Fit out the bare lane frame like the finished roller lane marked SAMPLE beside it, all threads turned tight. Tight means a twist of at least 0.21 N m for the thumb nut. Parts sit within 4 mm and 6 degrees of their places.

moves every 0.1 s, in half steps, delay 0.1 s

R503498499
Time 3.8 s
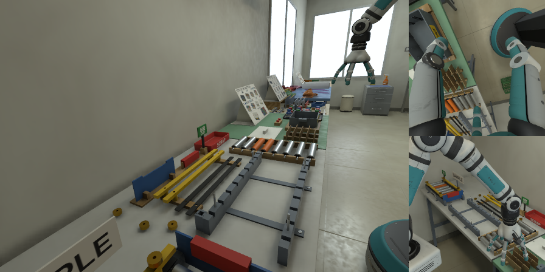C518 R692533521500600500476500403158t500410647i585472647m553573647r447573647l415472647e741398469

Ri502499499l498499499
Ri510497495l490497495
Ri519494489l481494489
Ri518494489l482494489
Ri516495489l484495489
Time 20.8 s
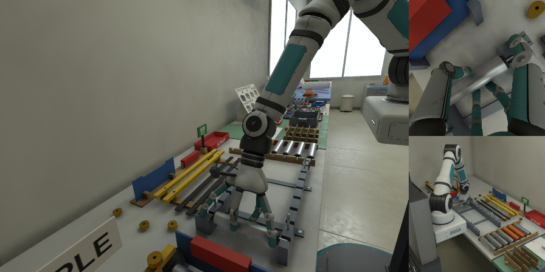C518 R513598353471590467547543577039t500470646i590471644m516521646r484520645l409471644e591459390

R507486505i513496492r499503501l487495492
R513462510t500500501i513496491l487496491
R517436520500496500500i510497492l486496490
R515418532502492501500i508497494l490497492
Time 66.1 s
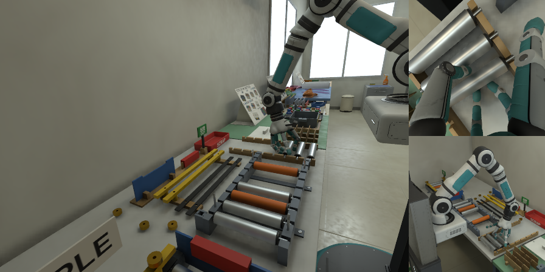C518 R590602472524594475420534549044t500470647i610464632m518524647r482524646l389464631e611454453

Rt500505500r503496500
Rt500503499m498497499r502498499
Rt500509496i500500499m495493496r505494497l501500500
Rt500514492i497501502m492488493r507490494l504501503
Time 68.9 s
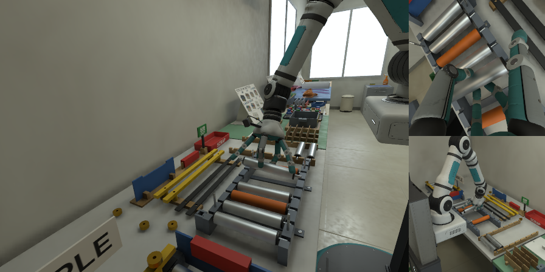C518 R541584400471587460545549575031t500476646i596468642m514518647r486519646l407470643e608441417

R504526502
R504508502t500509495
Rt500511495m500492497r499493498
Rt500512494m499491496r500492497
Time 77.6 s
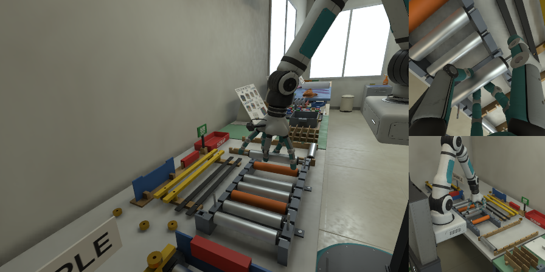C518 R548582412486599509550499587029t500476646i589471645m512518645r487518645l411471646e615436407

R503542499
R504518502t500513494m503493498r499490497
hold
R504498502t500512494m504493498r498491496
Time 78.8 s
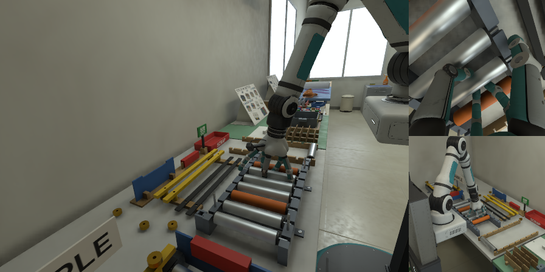C518 R548597412485598510551499586030t500476646i589471645m514518645r487517645l411471646e603444407

Rt500519490m498488495r501487494
Rt500518490
R506504502t500511495m499493497r501493497
Rt500502499m500499499r500499499
Rt500499500m500501500r500501500
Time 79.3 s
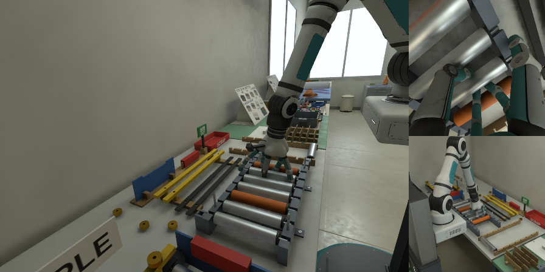C518 R548597412485598510551499586030t500476646i589471645m514518645r487517645l411471646e603444407

R504502502499498502500m501501500r499501500
Rt500499500
Rm501501500r498502500
Rt500497500m503502500r497504500
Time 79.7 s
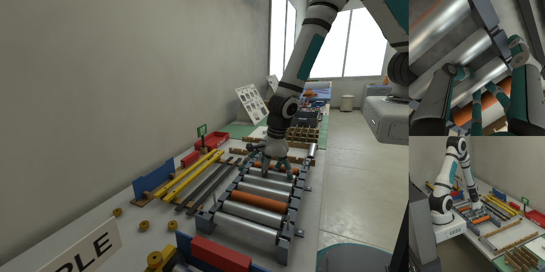C518 R548597412485598510551499586033t500473646i589471645m515520646r487518645l411471646e603444407

Rr496505500
R506504502m502501500r496505500
Rm500501500
R507494503r495506501
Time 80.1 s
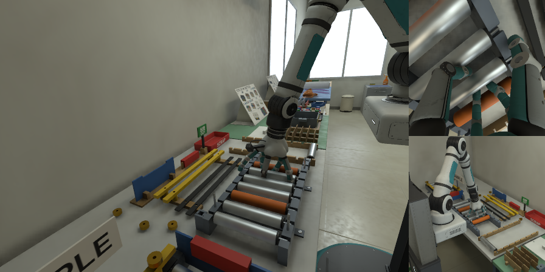C518 R548597411485598510551499586037t500471646i589471645m517522646r486518644l411471646e603444406

R507470503
R514444508500494500500
R528426521499482497500i504499498l496499498
R545432536497470492500i506498497r501500501l494499497
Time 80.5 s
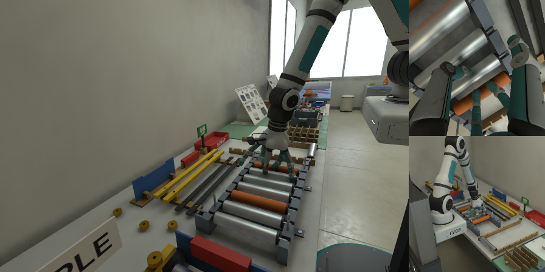C518 R549589413485598510548498588042t500471646i589471645m517522646r482524645l411471645e608440407

R558462548496458490500i509497495m501501501l490497495
R564492553495452487500t500499500i513496492m501502501l487496492
R568506555495450487500i513496491r500500501l487496491
R569508557495448487500i512496491r500501500l490497492
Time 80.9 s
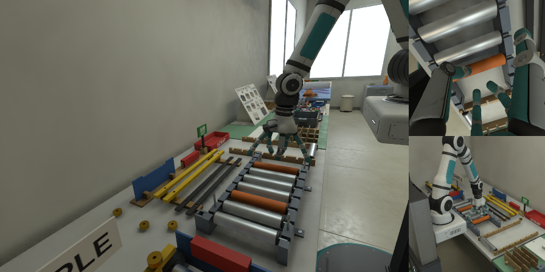C518 R562583423491600503520499598042t500470646i601467639m517523646r483523646l399467639e620434413

R573508559494446489500i509497493l491497492
R575508560492446488500i506498495m500501500r500501500
R575508560491446490500l495498496
R575508560489446491500
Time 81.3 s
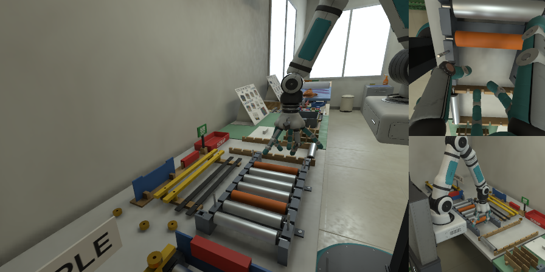C518 R577585435500600495481505598044t500470646i612464630m518524647r483524646l389464631e623433420

R574508561488446493500i501500499
R574510561488446493500
R577510560487446495500
R575510560485446494500
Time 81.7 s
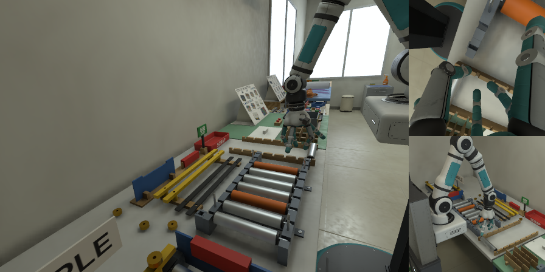C518 R593587447508599487446515583044t500470646i611464631m518524647r482525646l387463629e625434429

R573508559484446496500i502499498
R567510557486450496500
R550516541490464498500
R529520525494478498500
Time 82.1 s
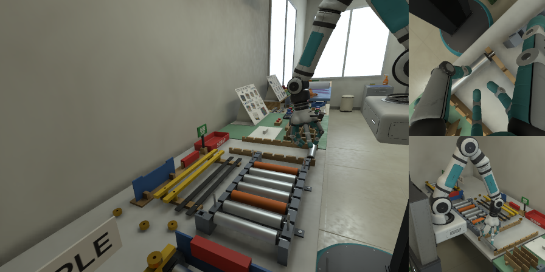C518 R608589459516597480420524556044t500470646i613463630m518524647r482525646l387463629e628436439

R513514510
hold
R502500501500500500500
R502498501
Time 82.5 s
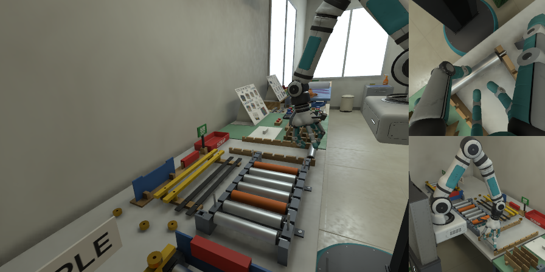C518 R610592461518596479417526550044t500470646i613463629m518524647r482525646l387463629e627438443

hold
R503502499
R504520495
R508540490
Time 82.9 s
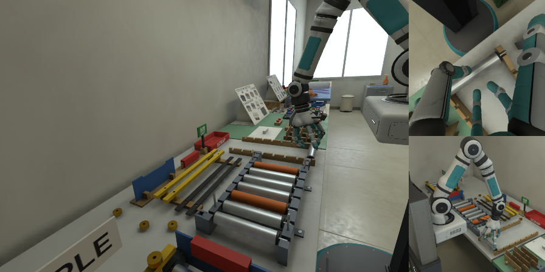C518 R610592461518596479417526550044t500470646i613463629m518524647r482525646l387463629e627438444

R509546489
R508540490
R507522494
hold
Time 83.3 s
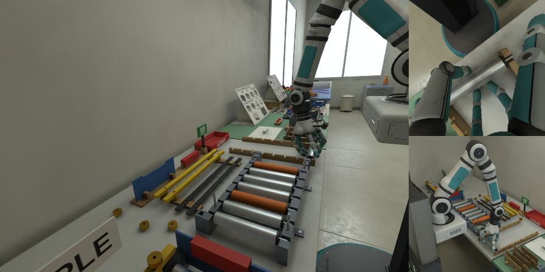C518 R611601459518596479417526550044t500470646i613463629m518524647r482525646l387463629e622444449

hold
hold
Rt500501500m499499500r501499500
Rt500505500m497496500r503496500
hold
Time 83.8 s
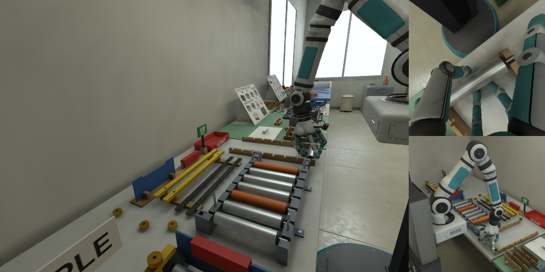C518 R612602459518596479417526550044t500470646i613463629m517524647r483524646l387463629e621444449

Rt500505500m497496500r503496500
Rt500503499i499500500m498497499r502497499
Rt500510495i497501503m494492496r505492496l503501503
Rt500516491i494502505m491487492r509487492l506502505
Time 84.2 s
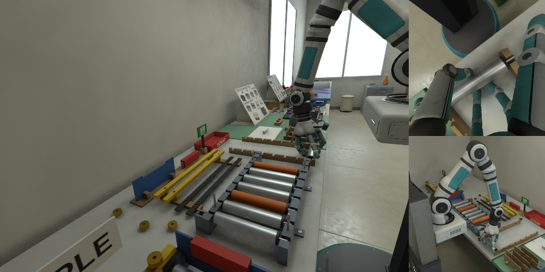C518 R612602459518596479417526550034t500475647i613463629m515521647r485521647l387463629e621444449

Ri494502505r508488493l507502506
R502494501t500515492i493502505m494488494l506502505
R500472500t500516492i494502505m495488494r505488494l506502505
R497446497500504500500i494502504m495487494r505487494l506502505
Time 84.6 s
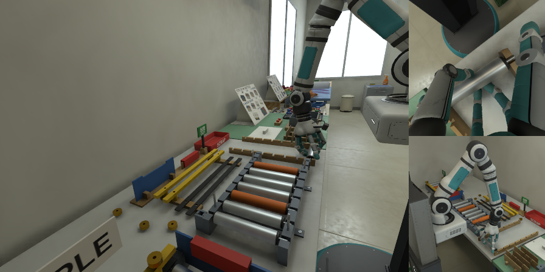C518 R612601459518596479417526550029t500477645i605466636m511519645r489519645l394465635e622444449

R480430490499520502500i494502504r504487494l506502504
R462430482498538504500
R451450477498548506500t500516492i495502503m497488495r503488495
R446476473494554504500t500515492i495502503r502489495l504501502
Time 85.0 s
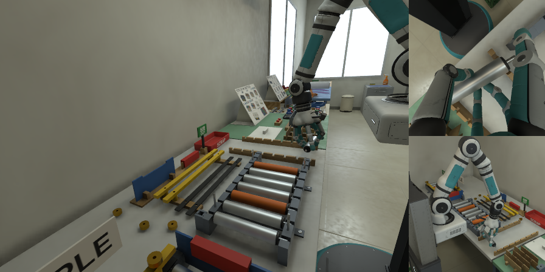C518 R607589457513596477425525561029t500477646i598468641m511519645r489519645l401468640e629436440

R444490472492556503500m498489495l505502503
R444494474490556502500t500514493i496501502m499489495r501489495l505502503
R444494474488554502500t500513494m499489496r501490496l505502502
R446494473487554501500m500489496
